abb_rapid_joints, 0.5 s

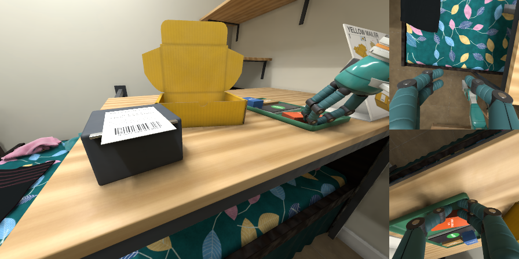R joints 58 134 -75 139 -112 22 159, 338 -457 862, 43 -2 -90, 33 93 14, 8, tips 0 -13 144, 12 13 145, -12 13 146. L joints 118 101 -85 124 -80 80 -40, 437 321 984, 18 0 -98, 1 -100 0, 39, tips 0 29 145, 12 -28 146, -12 -28 146. Torso joints 415. Base. Head -26 24. Camera 183 -40 980, 82 -40 -41, -44 -90 0
T_ROB_R: MoveAbsJ [57.7,134.3,-75.0,138.7,-111.8,21.7,159.0], vmax, fine, tool0;
T_ROB_R: g_MoveTo 8.3;
T_ROB_R: Set_thumb [0.0,-12.5,144.4];
T_ROB_R: Set_index [11.5,13.0,145.0];
T_ROB_R: Set_middle [-11.5,12.9,146.1];
T_ROB_L: MoveAbsJ [118.2,100.6,-84.7,124.4,-79.9,80.4,-39.9], vmax, fine, tool0;
T_ROB_L: g_MoveTo 39.3;
T_ROB_L: Set_thumb [0.0,28.7,145.1];
T_ROB_L: Set_index [11.5,-27.7,146.3];
T_ROB_L: Set_middle [-11.5,-27.8,146.1];
Set_torso [415.2];
Set_base [0.0,0.0,0.0];
Set_head [-26.0,24.0];

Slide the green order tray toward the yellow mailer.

T_ROB_R: MoveAbsJ [56.3,135.9,-73.7,139.0,-107.6,21.1,154.9], vmax, fine, tool0;
T_ROB_R: g_MoveTo 14.9;
T_ROB_R: Set_thumb [0.0,-18.6,145.6];
T_ROB_R: Set_index [11.5,16.8,146.4];
T_ROB_R: Set_middle [-11.5,17.1,146.7];
T_ROB_L: MoveAbsJ [118.3,100.6,-84.6,124.5,-79.9,80.5,-39.8], vmax, fine, tool0;
T_ROB_L: g_MoveTo 39.7;
T_ROB_L: Set_thumb [0.0,29.0,145.2];
T_ROB_L: Set_index [11.5,-28.4,146.2];
T_ROB_L: Set_middle [-11.5,-28.3,146.1];
Set_head [-26.0,24.2];
